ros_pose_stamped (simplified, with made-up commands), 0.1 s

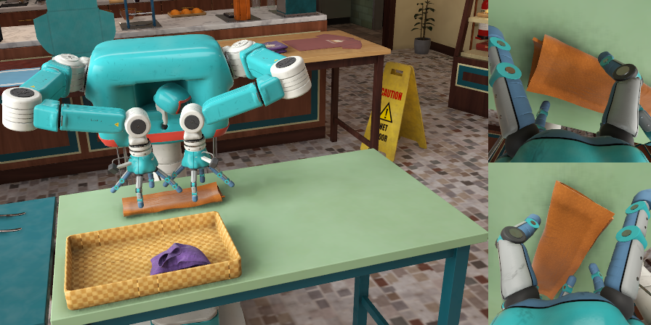R 360 -72 803, -1 0 -100, -96 26 1, 106, tips 0 -60 123, 95 0 110, 0 59 123, -96 0 108. L 349 77 797, 0 1 -100, 96 -27 0, 106, tips 0 60 123, 97 0 108, 0 -60 124, -96 0 108. Base. Camera 1767 -10 1487, -91 14 -40, 17 98 -4
right_pose: {position: {x: 0.3603, y: -0.0719, z: 0.8033}, orientation: {x: 0.607, y: -0.794, z: -0.004, w: 0.002}}
right_gripper: {position: 0.1058}
right_thumb: {thumb_x: 0.0000, thumb_y: -0.0600, thumb_z: 0.1233}
right_index: {index_x: 0.0949, index_y: 0.0000, index_z: 0.1098}
right_middle: {middle_x: 0.0000, middle_y: 0.0591, middle_z: 0.1234}
right_ring: {ring_x: -0.0959, ring_y: 0.0000, ring_z: 0.1084}
left_pose: {position: {x: 0.3490, y: 0.0772, z: 0.7969}, orientation: {x: -0.797, y: -0.604, z: -0.001, w: 0.002}}
left_gripper: {position: 0.1064}
left_thumb: {thumb_x: 0.0000, thumb_y: 0.0596, thumb_z: 0.1235}
left_index: {index_x: 0.0966, index_y: 0.0000, index_z: 0.1083}
left_middle: {middle_x: 0.0000, middle_y: -0.0601, middle_z: 0.1238}
left_ring: {ring_x: -0.0964, ring_y: 0.0000, ring_z: 0.1084}
base: {forward: 0.0000, left: 0.0000, turn_left: 0.000}

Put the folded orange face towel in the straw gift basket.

right_pose: {position: {x: 0.3611, y: -0.0719, z: 0.7850}, orientation: {x: 0.607, y: -0.794, z: -0.004, w: 0.001}}
right_gripper: {position: 0.1164}
right_thumb: {thumb_x: 0.0000, thumb_y: -0.0657, thumb_z: 0.1235}
right_index: {index_x: 0.0962, index_y: 0.0000, index_z: 0.1085}
right_middle: {middle_x: 0.0000, middle_y: 0.0649, middle_z: 0.1228}
right_ring: {ring_x: -0.0960, ring_y: 0.0000, ring_z: 0.1083}
left_pose: {position: {x: 0.3498, y: 0.0772, z: 0.7796}, orientation: {x: -0.797, y: -0.604, z: -0.001, w: 0.003}}
left_gripper: {position: 0.1167}
left_thumb: {thumb_x: 0.0000, thumb_y: 0.0650, thumb_z: 0.1225}
left_index: {index_x: 0.0966, index_y: 0.0000, index_z: 0.1085}
left_middle: {middle_x: 0.0000, middle_y: -0.0651, middle_z: 0.1235}
left_ring: {ring_x: -0.0964, ring_y: 0.0000, ring_z: 0.1083}
base: {forward: 0.0002, left: 0.0000, turn_left: 0.000}
